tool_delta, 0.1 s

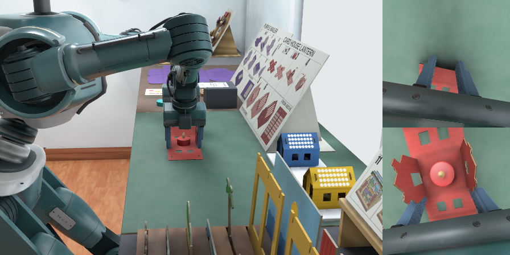R -19 447 1242, -2 96 29, 100 0 7, 74. L -31 440 1405, 0 100 1, 100 0 8, 35. Base. Camera 462, 0 31 95, 100 0 0

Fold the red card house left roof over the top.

R499500510500501500499 L485500492500490500500 B500500500
